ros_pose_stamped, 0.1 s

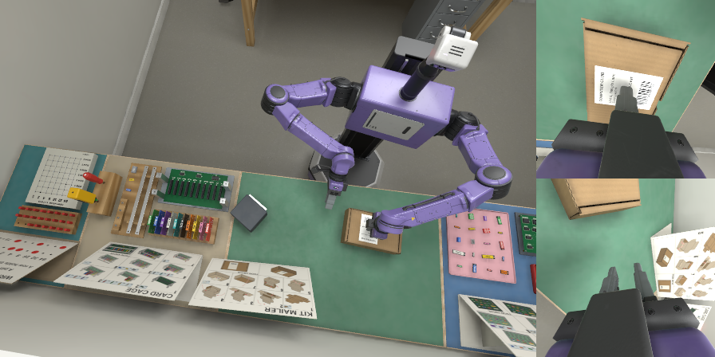R 503 -143 138, 66 8 -75, 74 9 67, 30. L 539 54 93, 0 0 -100, -99 -12 0, 0. Base. Camera 795 -285 1243, -27 -11 -96, -33 94 -2
right_pose: {position: {x: 0.5034, y: -0.1433, z: 0.1375}, orientation: {x: 0.620, y: 0.699, z: 0.268, w: 0.235}}
right_gripper: {position: 0.0303}
left_pose: {position: {x: 0.5389, y: 0.0535, z: 0.0931}, orientation: {x: -0.749, y: 0.663, z: 0.001, w: 0.000}}
left_gripper: {position: 0.0000}
base: {forward: 0.0000, left: 0.0000, turn_left: 0.000}

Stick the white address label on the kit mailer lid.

right_pose: {position: {x: 0.5029, y: -0.1434, z: 0.1380}, orientation: {x: 0.621, y: 0.698, z: 0.268, w: 0.236}}
left_pose: {position: {x: 0.5034, y: 0.0494, z: 0.1010}, orientation: {x: -0.749, y: 0.663, z: 0.001, w: 0.000}}
